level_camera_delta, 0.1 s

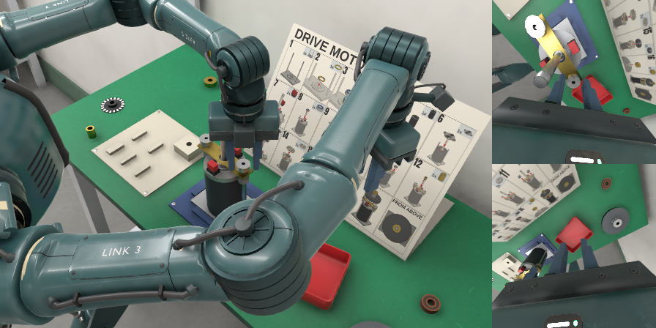R 178 541 489, -1 100 -1, 45 0 -89, 26. L -4 615 588, 0 100 0, 100 0 3, 32. Base. Camera 1587, 0 73 69, 100 0 0

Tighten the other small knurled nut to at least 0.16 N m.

R500500500 L500500499500472500470
